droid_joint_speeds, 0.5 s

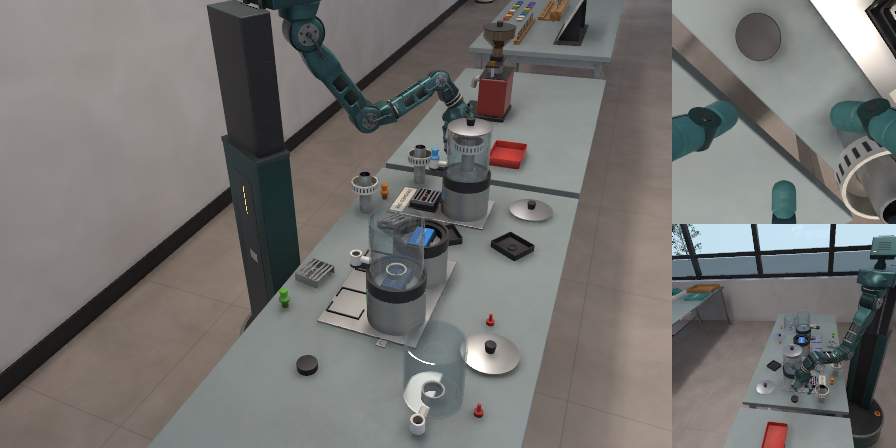R joints 16 26 89 -17 -79 -157, 543 -171 141, -3 -1 -100, -75 66 1, 70, tips 0 -43 152, 37 22 152, -37 21 152. Torso joints 711. Base. Camera -788 -1467 1008, 45 71 -54, 82 -57 -5

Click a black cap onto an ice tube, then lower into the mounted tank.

[0.22, 0.12, -0.73, 0.06, 0.65, 0.03, 0.48, 0.000, -0.007, 0.001, 0.008, 0.004, 0.002, -0.008, 0.004, 0.002, 0.000, 0.000, 0.000, 0.000]
